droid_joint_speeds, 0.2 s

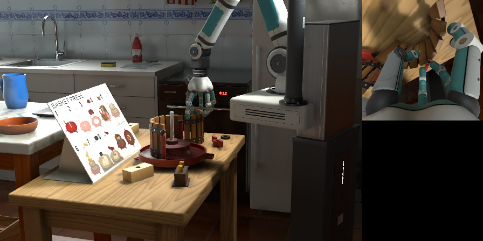R joints 2 15 130 0 35 161, 454 -12 133, 0 0 -100, -96 -29 0, 34, tips 0 -23 147, 80 -26 147, 15 21 146, -16 22 147, -80 -26 147. Torso joints 678. Base. Camera -782 1650 578, 61 -76 -23, -78 -62 -2

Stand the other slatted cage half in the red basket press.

[0.00, 0.14, 0.00, 0.00, -0.13, 0.00, 0.78, 0.000, 0.000, 0.000, 0.000, 0.000, 0.000, 0.000, 0.000, 0.000, 0.000, 0.000, 0.000, 0.000, 0.000, 0.000, 0.000, 0.000, 0.000, 0.00]
